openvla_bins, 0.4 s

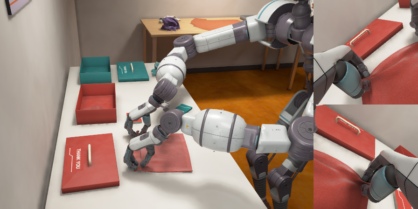R -86 140 1371, -5 88 48, -100 -2 -7, 9, tips 23 48 150, 30 74 152, 6 80 153. L -68 242 1180, -6 88 47, 100 3 7, 9, tips 23 -47 149, 30 -74 152, 6 -79 153. Base. Camera 789, 2 -88 -47

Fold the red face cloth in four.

130 128 128 128 128 128 19 127 124 130 128 130 129 128 128 128 131 128 128 128 128 128 22 127 131 130 128 127 129 128 129 129 128 128 128
